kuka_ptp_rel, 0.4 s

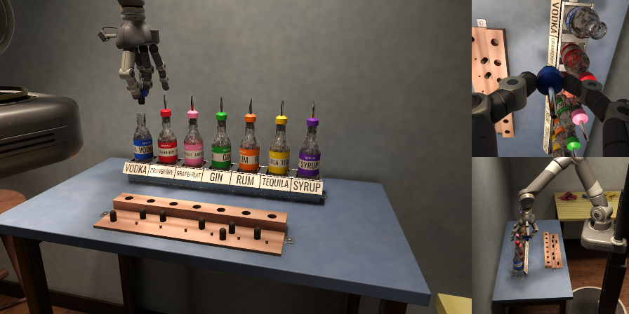R joints 25 28 56 113 -46 61 13, 520 176 297, 5 1 -100, 95 30 5, 26, tips 0 -26 175, 30 95 176, 0 23 178, -30 95 176. Torso joints 875. Camera -139 -516 406, 82 48 -31, 51 -86 1

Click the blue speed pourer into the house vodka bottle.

PTP_REL {A1 -12.12, A2 10.20, A3 -5.43, A4 -11.56, A5 -7.29, A6 3.86, A7 4.63}
GRIP(11.5)
SET_torso({t1 1.1})
